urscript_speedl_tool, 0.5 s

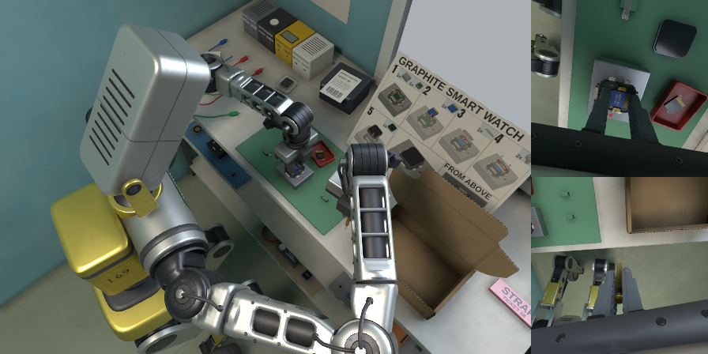R 140 787 362, 1 100 1, 76 0 -65, 8. L 35 966 598, 0 100 0, 75 0 66, 25. Base. Camera 1017, -4 86 50, 100 5 0

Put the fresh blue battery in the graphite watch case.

speedl(in_tool([0.000, 0.000, 0.000, 0.00, 0.00, 0.00]), a=5) # right
rq_move(255) # right
speedl(in_tool([0.000, 0.000, 0.001, 0.00, 0.00, 0.00]), a=5) # left
rq_move(162) # left
set_base([0.000, 0.000, 0.000])
